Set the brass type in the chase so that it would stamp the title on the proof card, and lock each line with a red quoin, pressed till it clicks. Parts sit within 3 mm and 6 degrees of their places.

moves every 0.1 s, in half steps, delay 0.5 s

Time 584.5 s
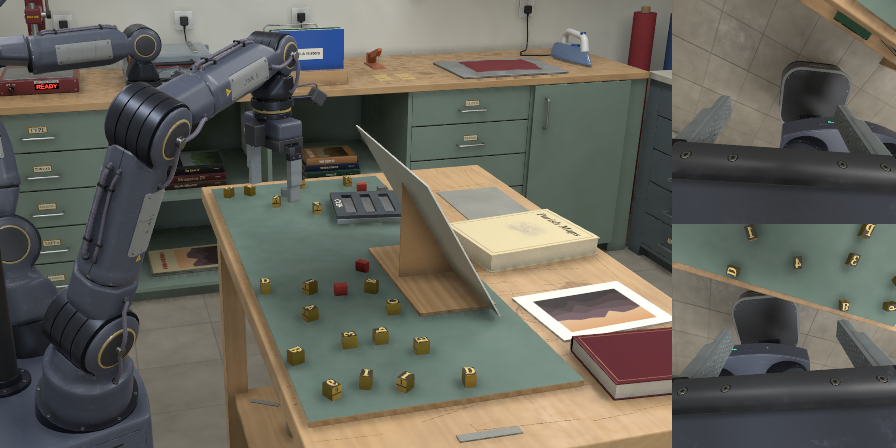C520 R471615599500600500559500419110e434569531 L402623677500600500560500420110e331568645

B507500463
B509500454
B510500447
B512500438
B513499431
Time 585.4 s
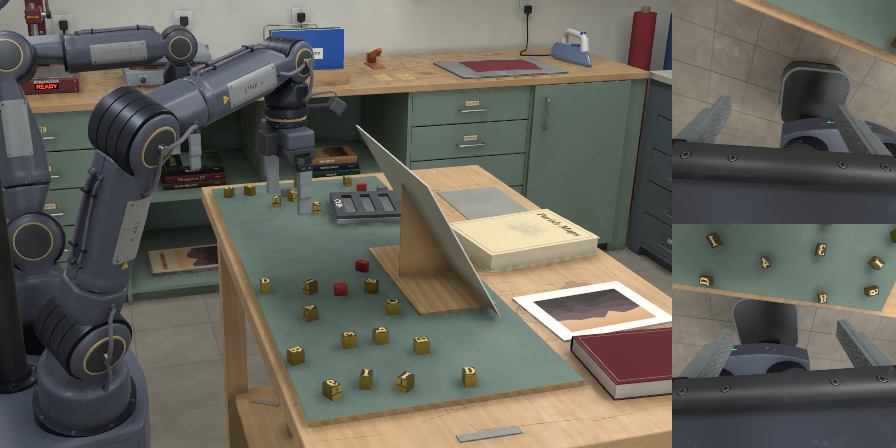C520 R478615583500600500544500410110e430569523 L424623671500600500546500411110e346568651

B517499413
B517499415
B517500413
B516499417
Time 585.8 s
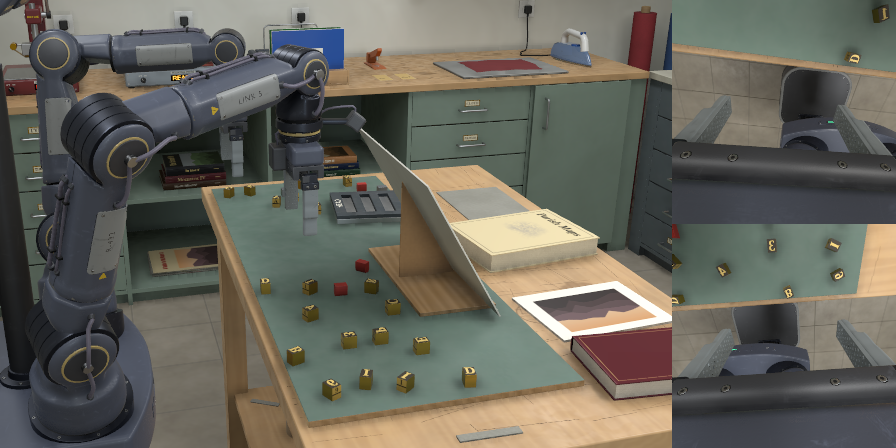C520 R483615561500600500524500403110e424569513 L449624659499600500526500403110e368568656

B516499419
B515499423
B513500430
B513500434
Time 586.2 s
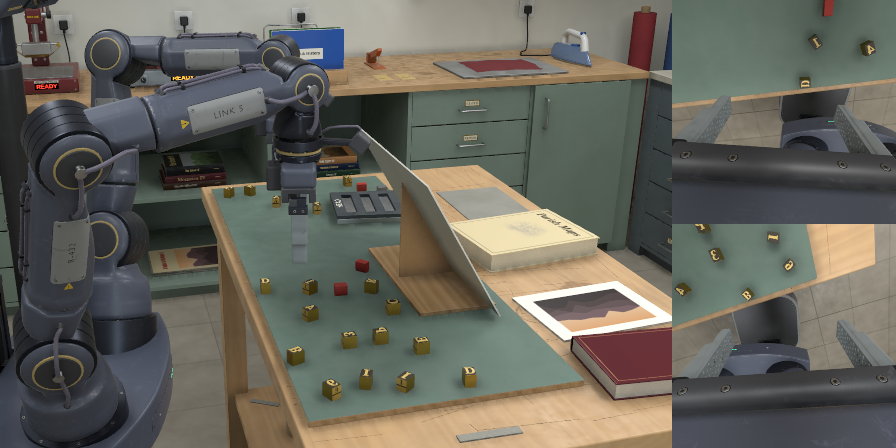C520 R483615535500600500499500400110e414569504 L474623639499600500501500400110e394568656

B512500441
B510500450
B508500459
B506500468
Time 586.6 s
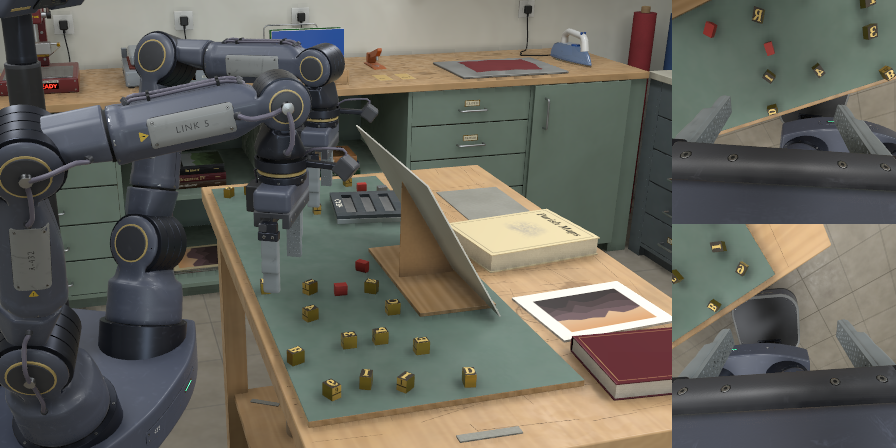C520 R478615512500600500477500403110e403569497 L492623615499600500479500402110e419568649

B504500477
B502500487
hold
hold
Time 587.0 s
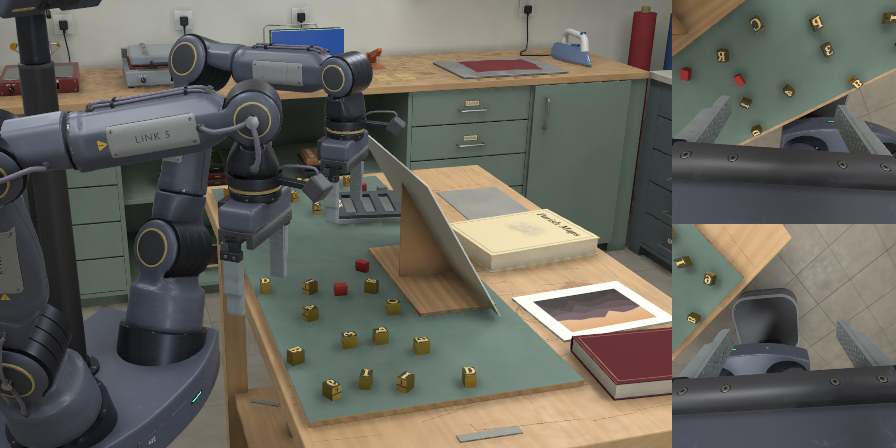C520 R471615497500600500461500408110e394569494 L501623596499600500463500407110e436568641

hold
L500496503500494500500
L503492508501484502500
L511480519501460504500
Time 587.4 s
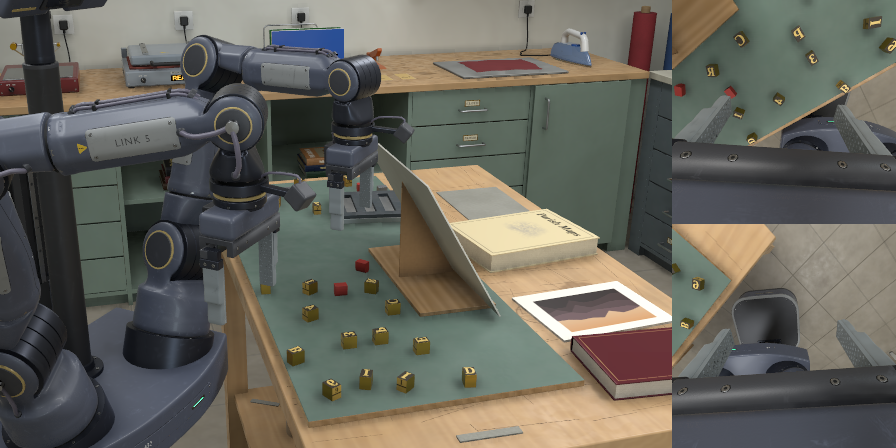C520 R467615492500600500456500410110e390569493 L504623589500600500458500409110e442568637

L521468529501438509500
L530458538501418512500
L532452541501406512500
L530448542498400511500
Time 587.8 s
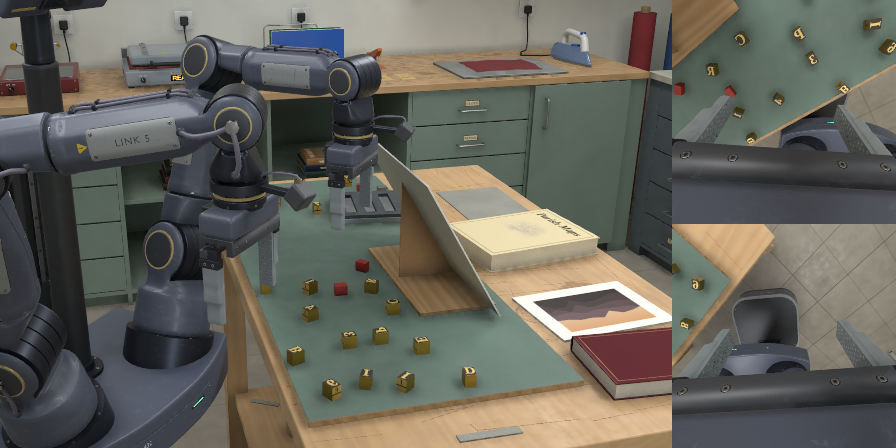C520 R467615492500600500456500410110e390569493 L504623590500600500460500408110e442568637

L532448541495400511500
L534448540493400510500
L535452539491402509500
L538450542490400507500
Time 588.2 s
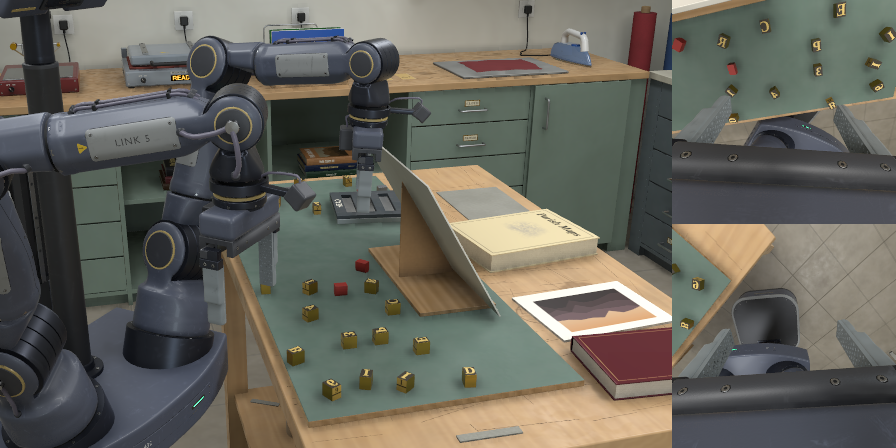C520 R467615492500600500456500410110e390569493 L509616596493600499506500400110e445568635

L539454541489402505500
L543456543488402504500
L547460545488400501500
L549468551489400498500
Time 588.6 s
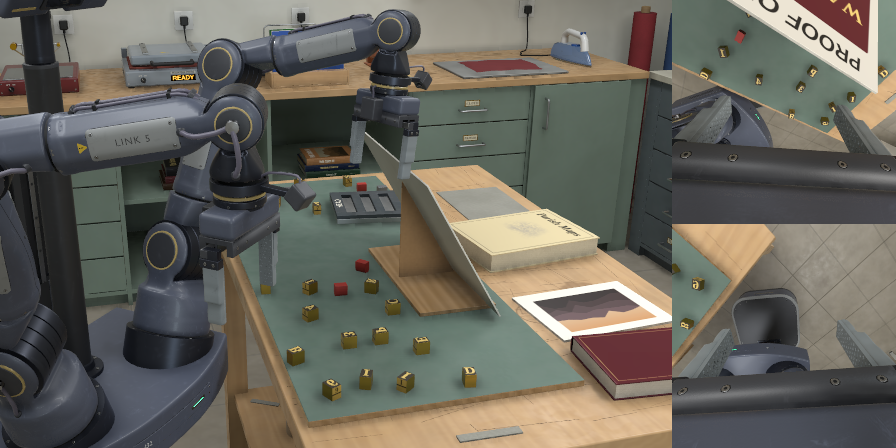C520 R467615492500600500456500410110e390569493 L516606604489599489570500429110e450569633

L550476553488402497500
L546488551489410495500
L543496546492422496500
L527502530496448495500
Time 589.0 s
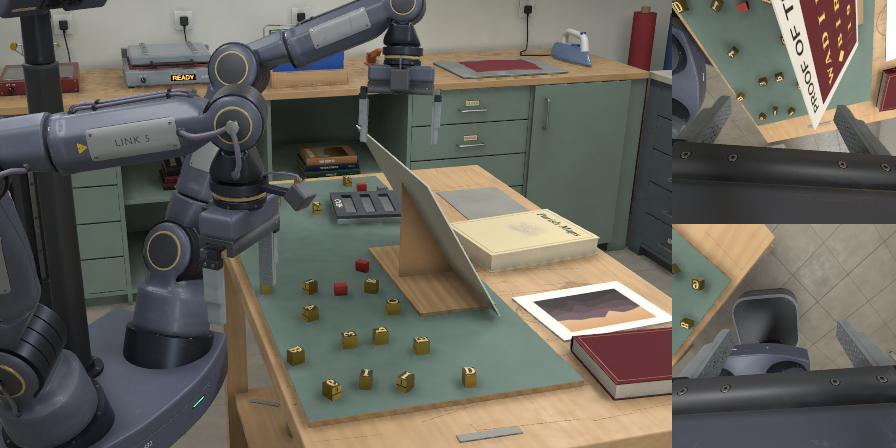C520 R467615492500600500456500410110e390569493 L525596612498597476600500492110e454570631

L514502517498472497500
L503500508499488498500
L500498503
L497498500
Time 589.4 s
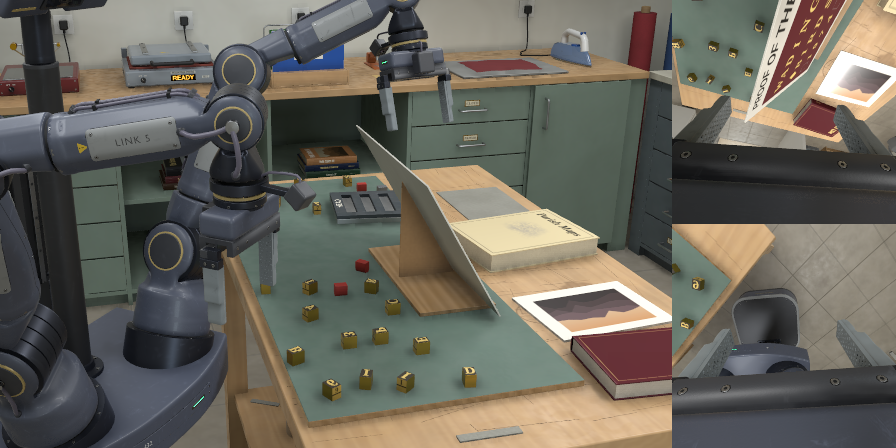C520 R467615492500600500456500410110e390569493 L536593623517595473583501556110e455570632

hold
hold
hold
L496498498
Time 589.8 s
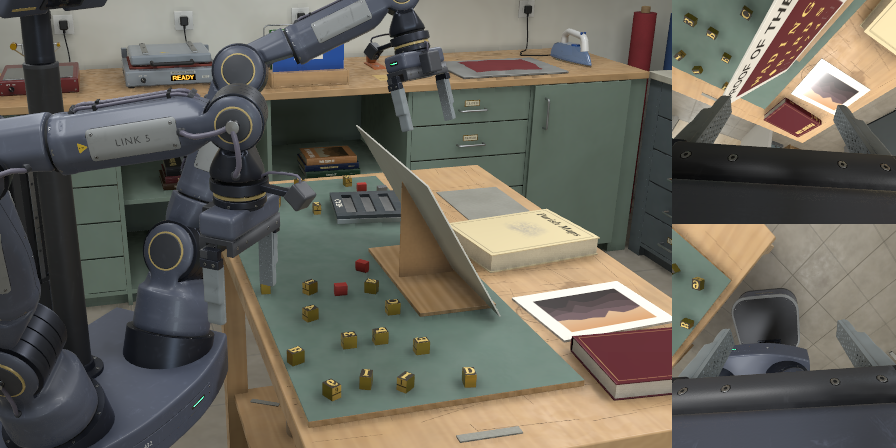C520 R467615492500600500456500410110e390569493 L539593626523594475571501571110e455570632

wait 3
L490498493502506499460
L477496485503514500460
L448494466504534502460
L423498444505554504500
L407508422508568504500
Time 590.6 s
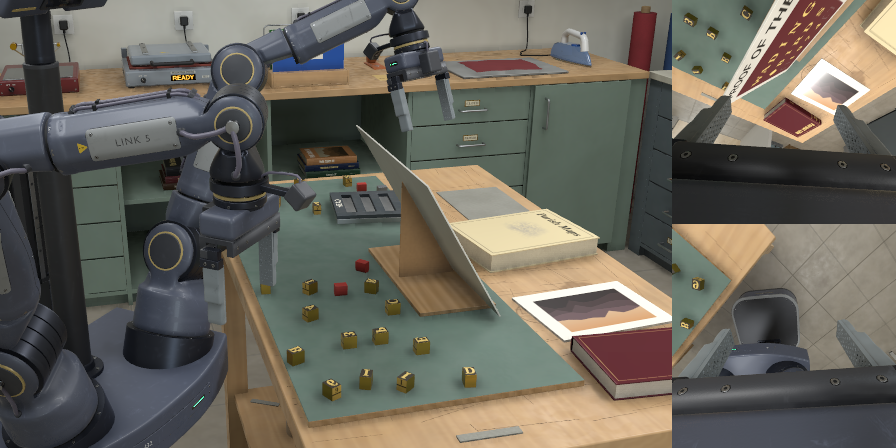C520 R467615492500600500456500410110e390569493 L539593626524594476571501570110e454570632

L406522410509574506460
L419540401511578505460
L435558399511580502470
L456572401511578502500
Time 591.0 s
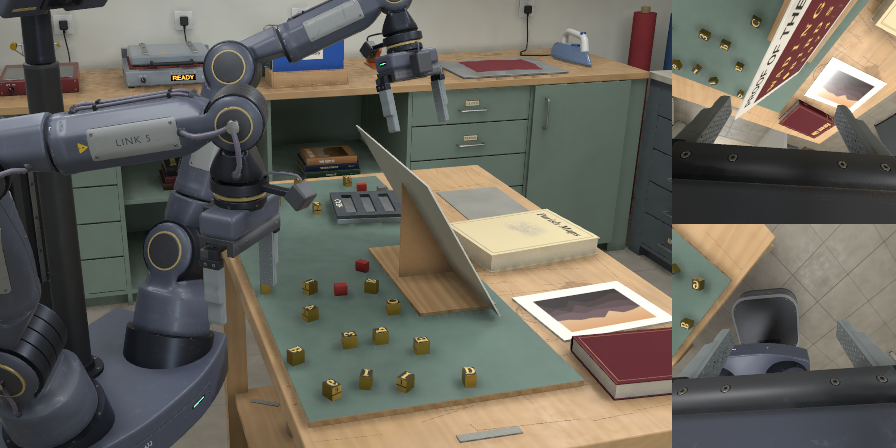C520 R467615492500600500456500410110e390569493 L532593621519595474582500557103e451569633

L469584402510580500500
L484590406510578497500
L492596410509580496500
L500596414508578494500
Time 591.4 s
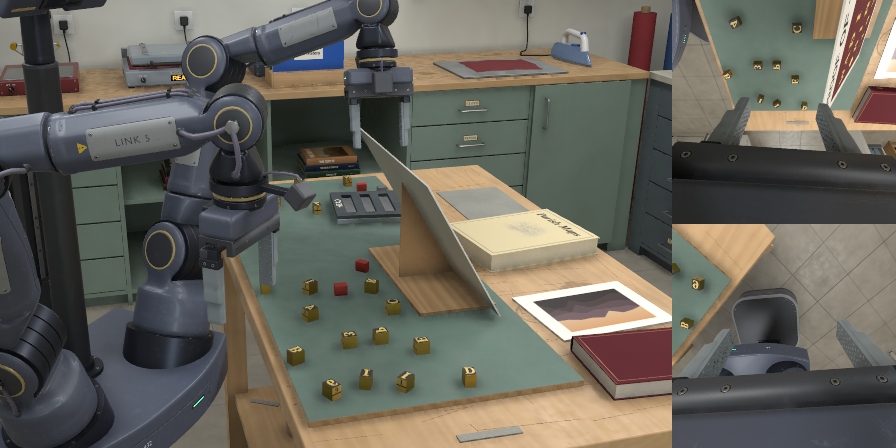C520 R467615492500600500456500410110e390569493 L515599602503597475600499508063e442568637

L504596416507578493500
L504600413506580491500
L504600413505580489500
L504598416503578490500
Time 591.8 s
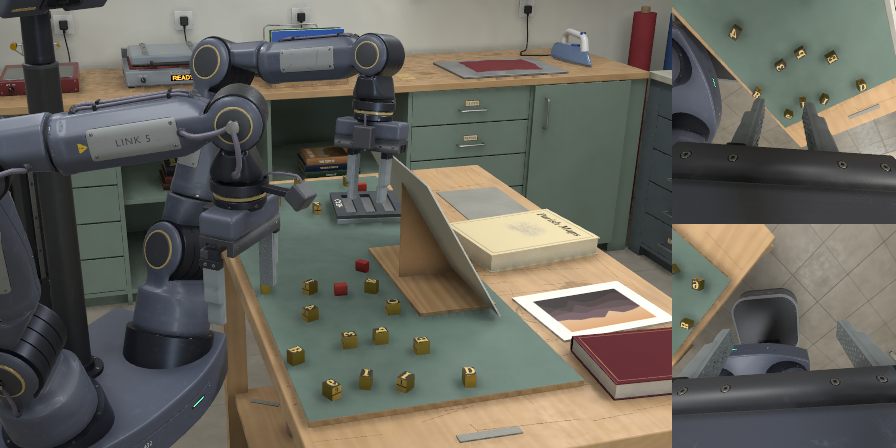C520 R467615492500600500456500410110e390569493 L509617582492599486588500452040e447568633

L501596416502578489500
L494586420500570490500
L489576429500560490500
L491562453500542493500
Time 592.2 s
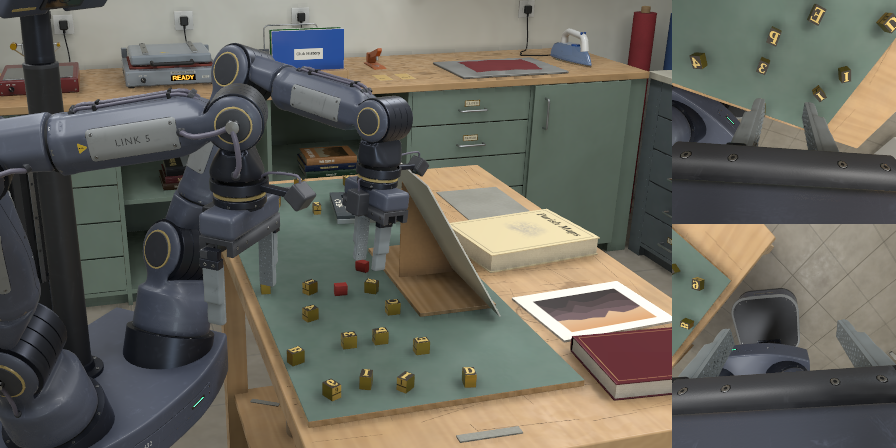C520 R467615492500600500456500410110e390569493 L510637565492600496548500413040e457569623

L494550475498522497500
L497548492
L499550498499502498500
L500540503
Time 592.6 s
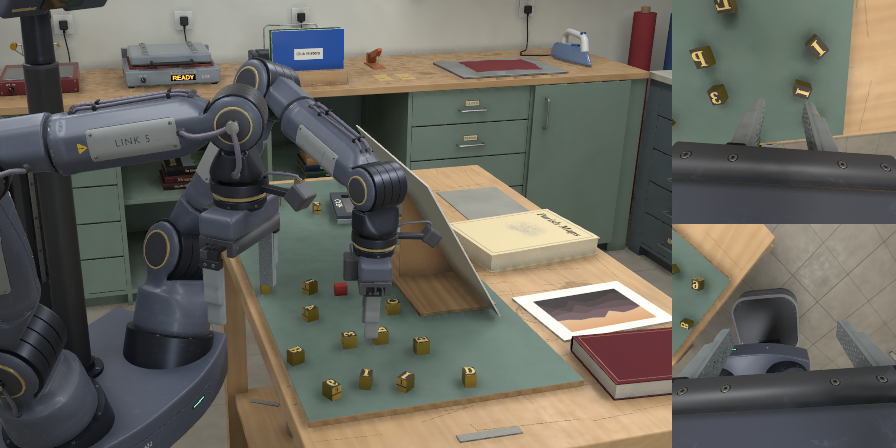C520 R467615492500600500456500410110e390569493 L509657547497600500497500400040e467573610

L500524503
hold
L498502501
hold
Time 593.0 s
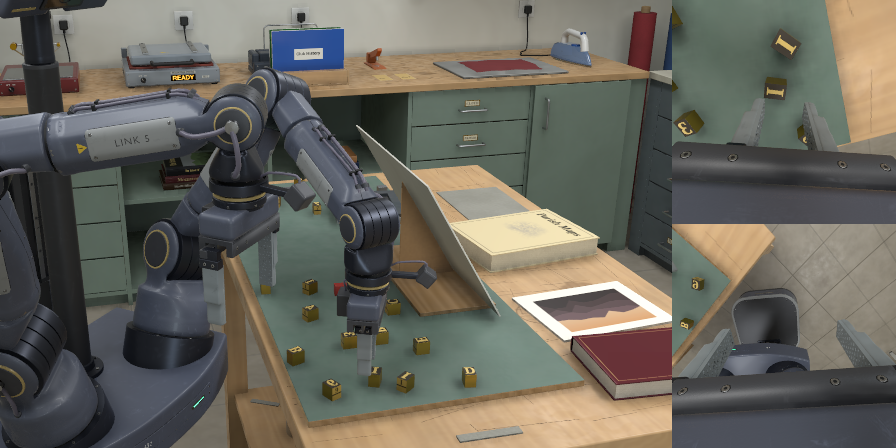C520 R467615492500600500456500410110e390569493 L508668542500600500482500402040e472576604

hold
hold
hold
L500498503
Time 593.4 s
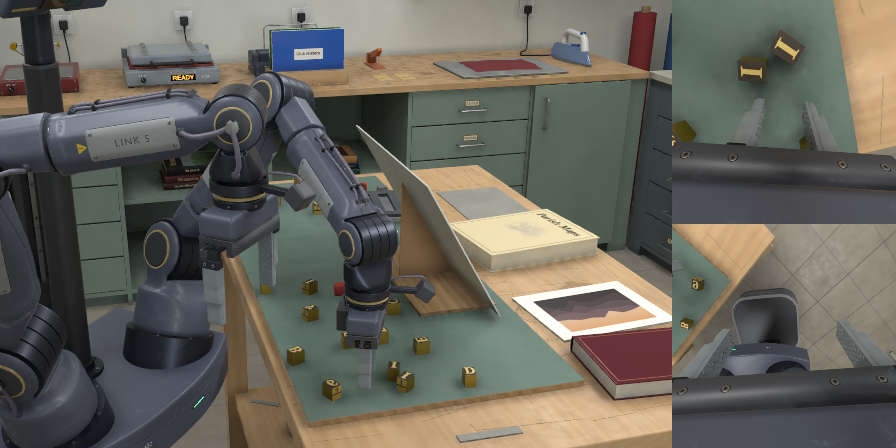C520 R467615492500600500456500410110e390569493 L508673542500600500482500402040e473578602

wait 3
L498486501
L498474501500500500490
L500456500
L505448504
L523452515
L541470527500502500500
L549488531
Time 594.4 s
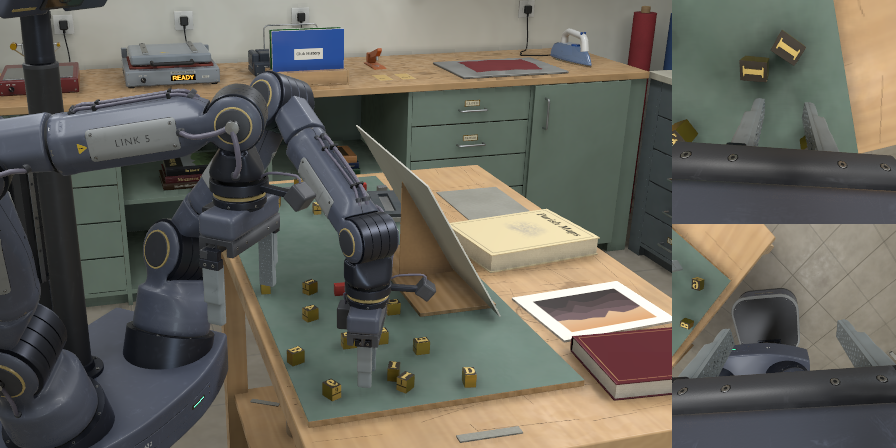C520 R467615492500600500456500410110e390569493 L509672543500600500482500402040e473578603

L544504527
L527520517
L510532507500502500500
L500528500
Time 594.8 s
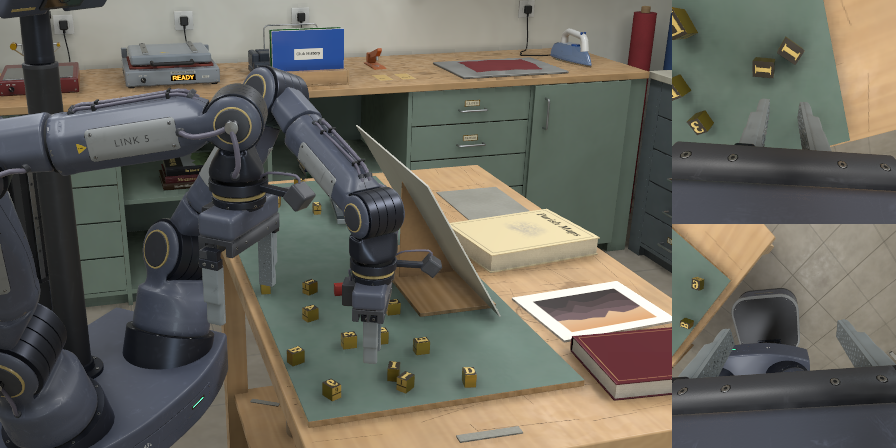C520 R467615492500600500456500410110e390569493 L512662544500600500482500402030e471576605

L497518500
L498508501
hold
hold
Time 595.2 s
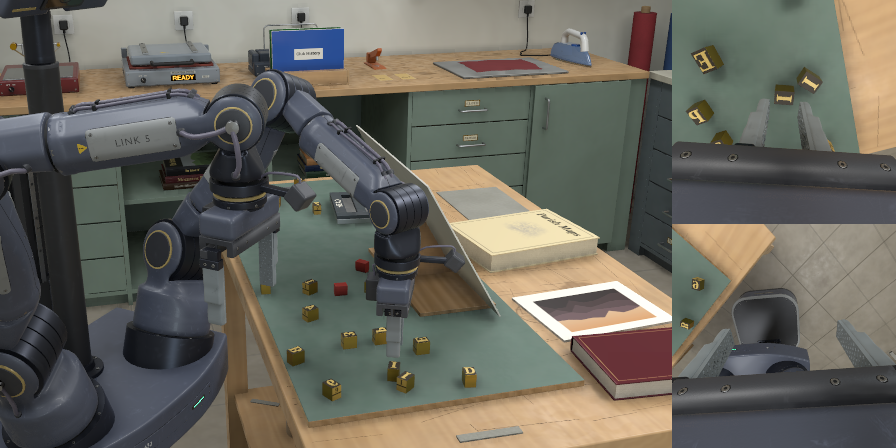C520 R467615492500600500456500410110e390569493 L520664549500600500481500402030e474578606

hold
L497510500500498500500
L497522500
L497524500500498500500
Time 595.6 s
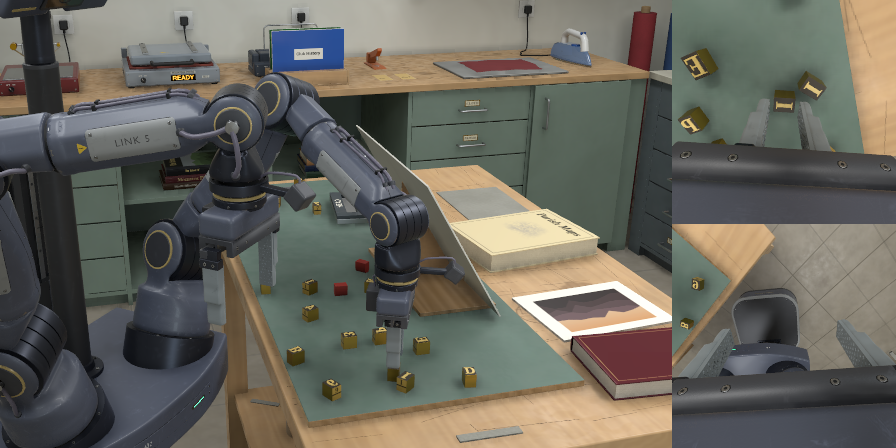C520 R467615492500600500456500410110e390569493 L520668549500600500480500402030e475579605

L498516501
L498508501
L498502501500500500470
L498500501
hold
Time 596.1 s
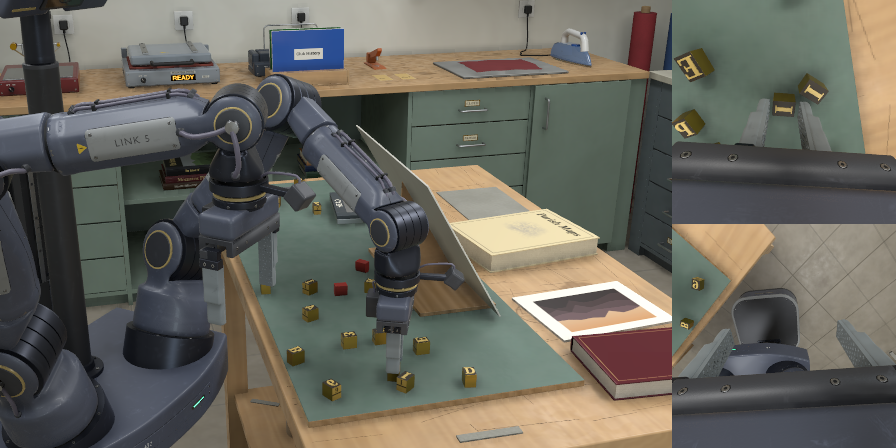C520 R467615492500600500456500410110e390569493 L520671548500600500481500402030e476579605

hold
L498496501
L498486501
L498470501
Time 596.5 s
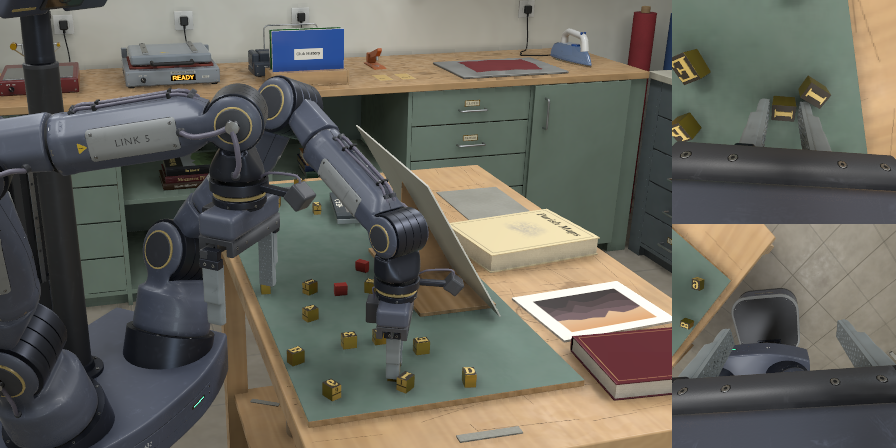C520 R467615492500600500456500410110e390569493 L520673548500600500482500402028e477580604

L498452501
L499440506
L496446522500506500500
L492460547500516500500
L488478585502528499500
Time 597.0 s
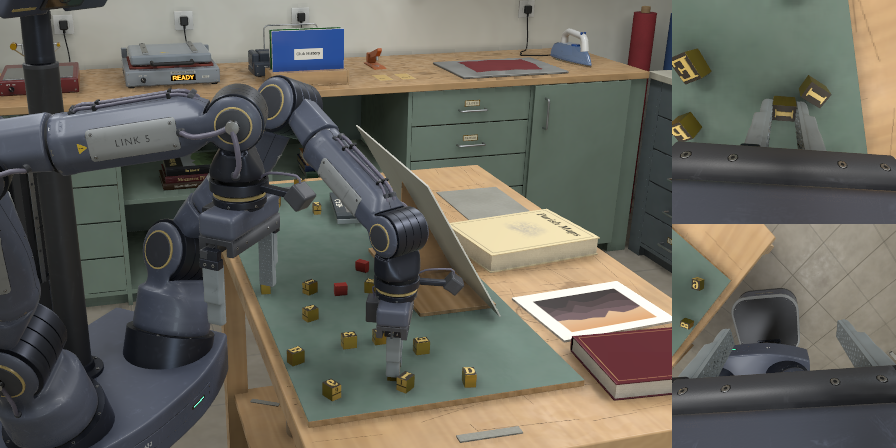C520 R467615492500600500456500410110e390569493 L520672548500600500482500402023e476580604

L482486612502536499500
L476492628504540499500
L471492631504540499500
L469492631504542499500
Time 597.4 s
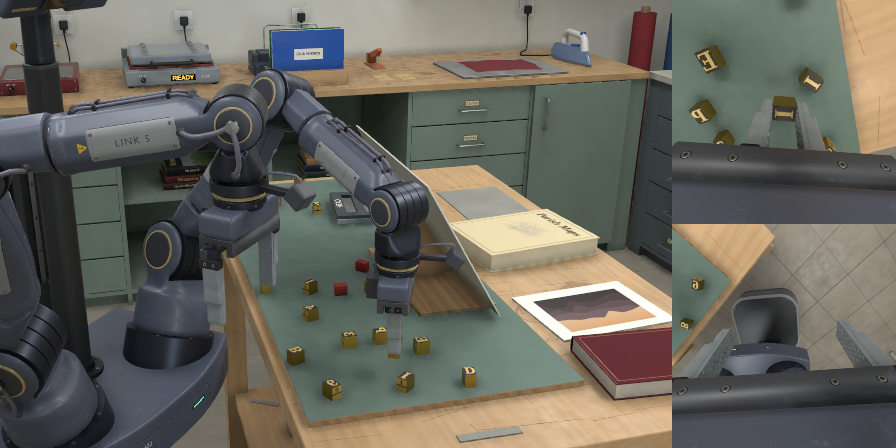C520 R467615492500600500456500410110e390569493 L520662550500600500480500402023e473577608

L466492631503542498500
L463494630503542498500
L462494628503542498500
L462496628504544499500
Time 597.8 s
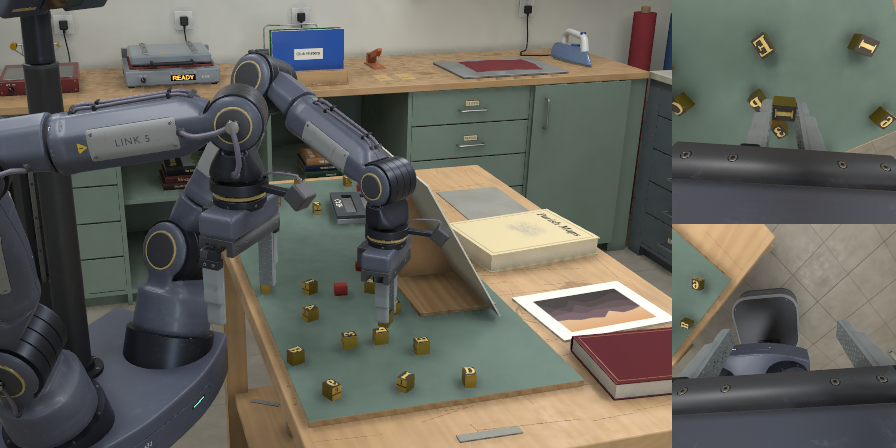C520 R467615492500600500456500410110e390569493 L517659571501600501458501409023e464572622

L462496628504544499500
L465496629503542498500
L463496630502542496500
L466496628502542499500
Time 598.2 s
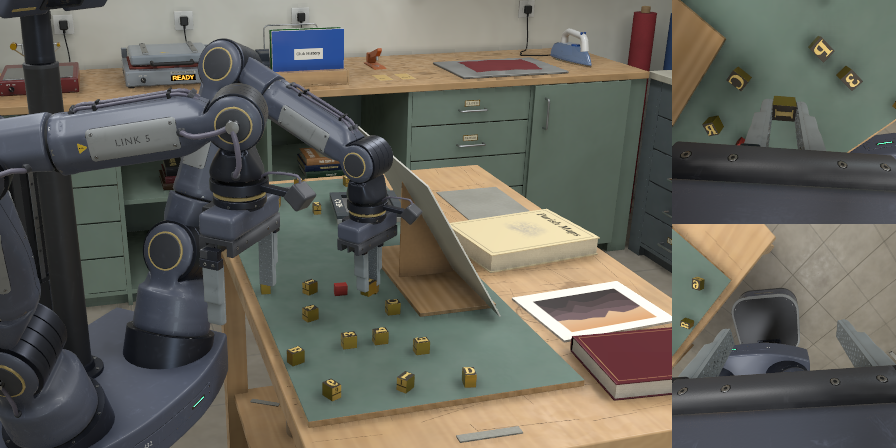C520 R467615492500600500456500410110e390569493 L511658597503600502433504426023e448569635

L469498628502542499500
L473498633503542498500
L474500632502536496500
L480500633500526497500
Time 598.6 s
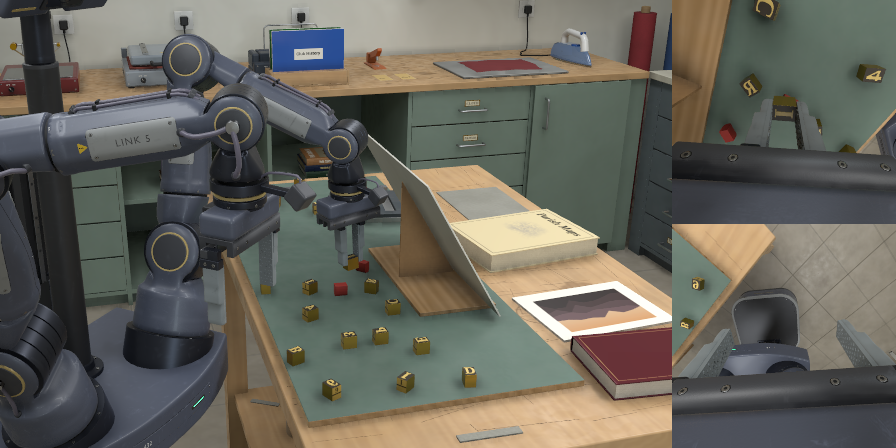C520 R467615492500600500456500410110e390569493 L503657624505600503414506449023e430568641

L486500631502514499500
L491500635
L495502634
L501502635502502499500
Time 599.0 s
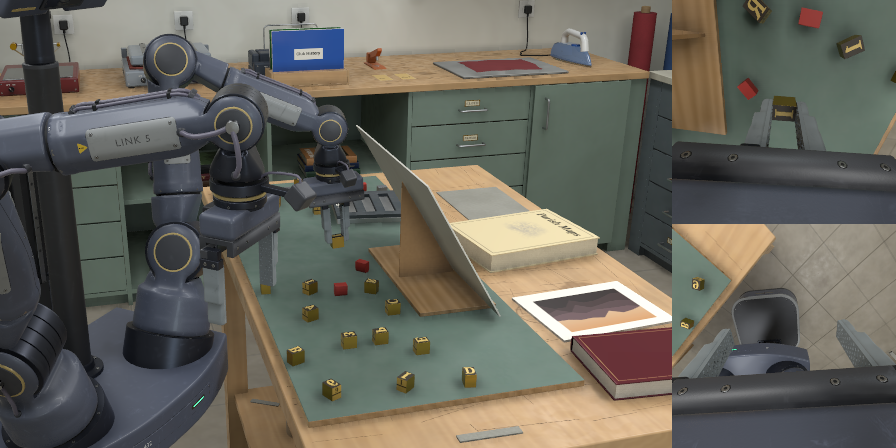C520 R467615492500600500456500410110e390569493 L497657650507600501403507477023e422568641

L508502635
L517504630e634550529
L524506628503500500500
L527506631
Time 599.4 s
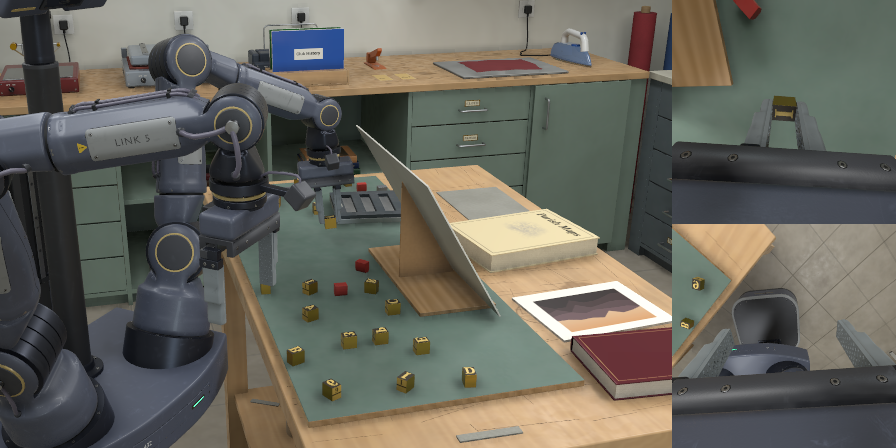C520 R467615492500600500456500410110e390569493 L495657678508600500401508489023e429568639

L533504621
L532504605
L528504583
L518508549
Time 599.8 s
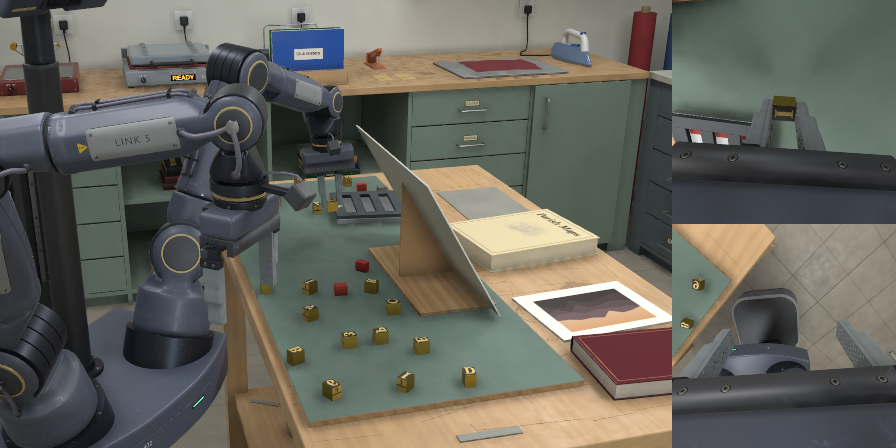C520 R467615492500600500456500410110e390569493 L497658705509600500401509490023e456573641

L510510520
L505512504
L500510500
L497506500
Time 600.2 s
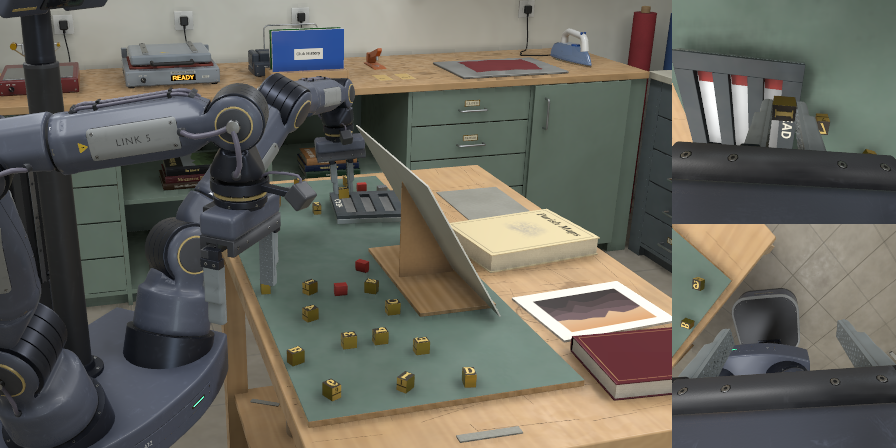C520 R468615493500600500456500410110e390569493 L504660731508600501401508490023e472592657

hold
hold
hold
hold
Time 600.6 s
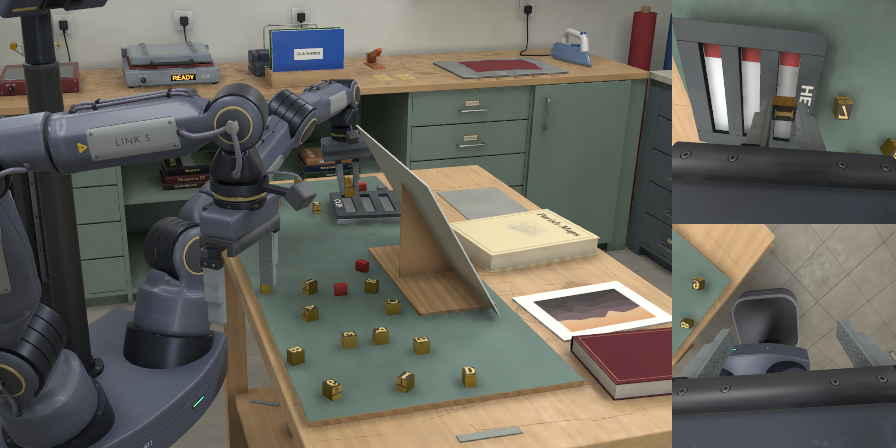C520 R467615492500600500456500410110e390569493 L507662737508600501401508490023e474599663

hold
L498496497
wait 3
L499506498
L499516498
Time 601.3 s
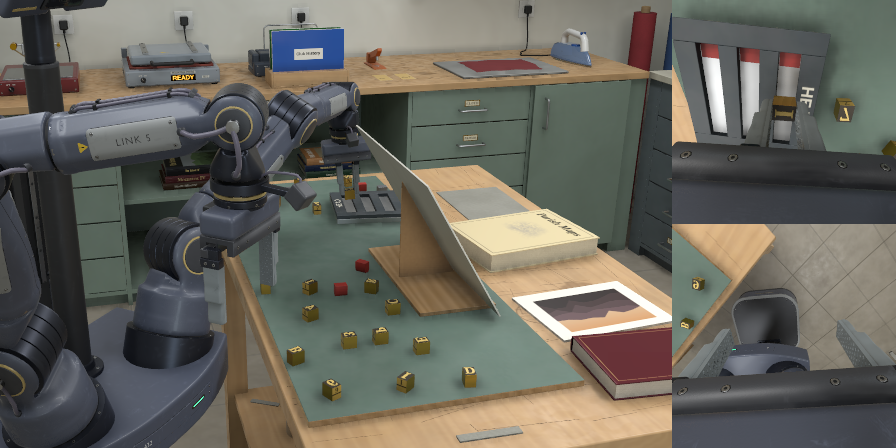C520 R467615492500600500456500410110e390569493 L507663737508600501401508490023e474599663

L499518498502502499500
L497516500
L494510499
L493508497
L494506499499500506500
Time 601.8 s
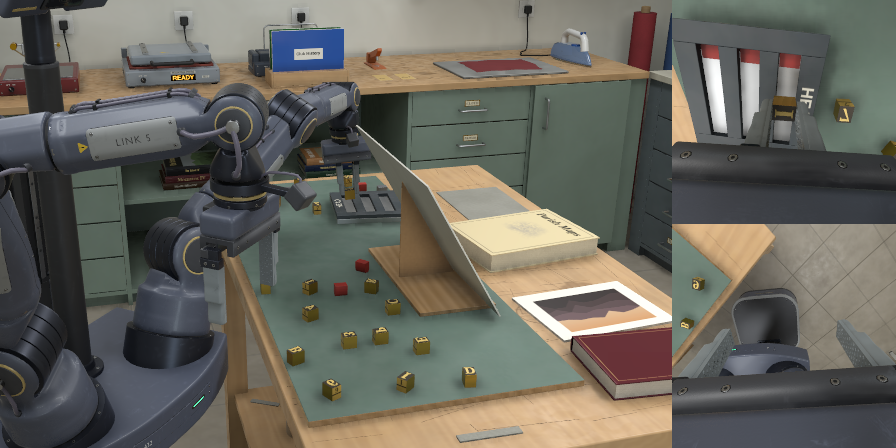C520 R467615492500600500456500410110e390569493 L507664737508600501401508489023e474599663

L497506500498500511500
L497506500499500513500
L499506498498500511500
hold
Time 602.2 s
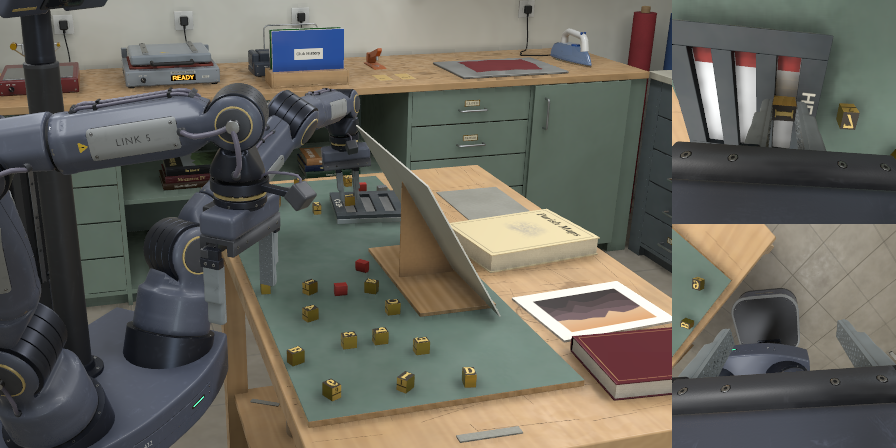C520 R467615492500600500456500410110e390569493 L507667737509600502401509490023e475599663

hold
L497500500
hold
L497500500500500500510
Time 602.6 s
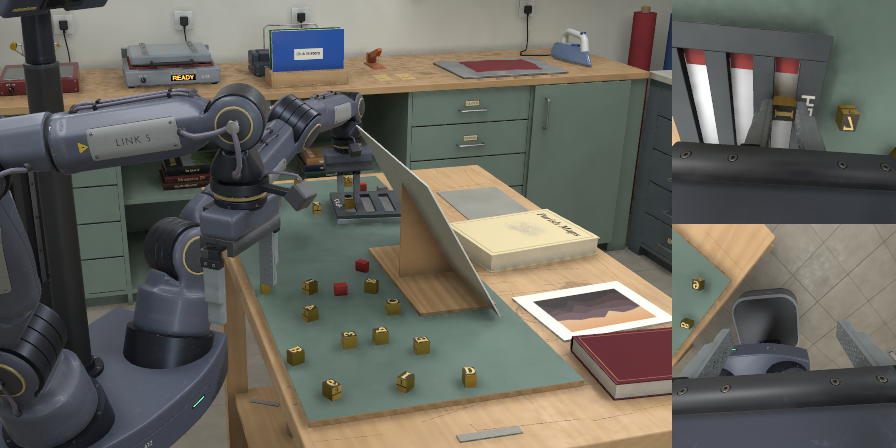C520 R467615492500600500456500410110e390569493 L507669737503600501401503490023e477602664

L497500500500500500508
hold
hold
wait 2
L499494498
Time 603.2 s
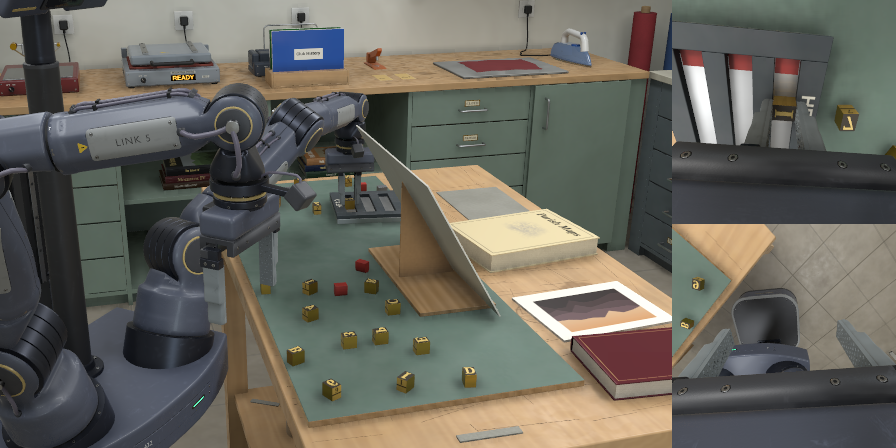C520 R467615492500600500456500410110e390569493 L507669737500600500400500490023e477604664

L499484498
L497472500500500500503
L492462499
L484458492500502500500
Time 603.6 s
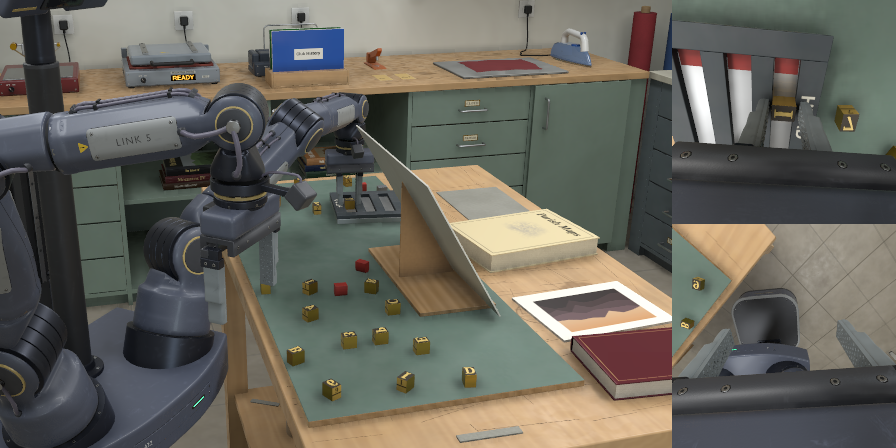C520 R467615493500600500456500410110e390569493 L506670737500600500400500490031e477604665

L462466471500504500500e489454468
L441478446497508500500e480430445
L435484414496510498500e462408426
L439486388494514499500
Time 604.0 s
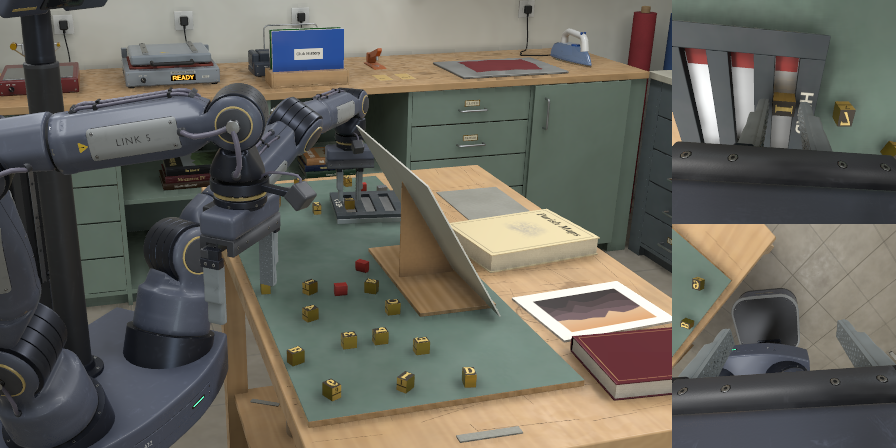C520 R467615492500600500456500410110e390569493 L506666737500600500400500490031e477603665

L454490371496514501500
L463492364494514502500
L476492360494514502500
L483494360494514502500
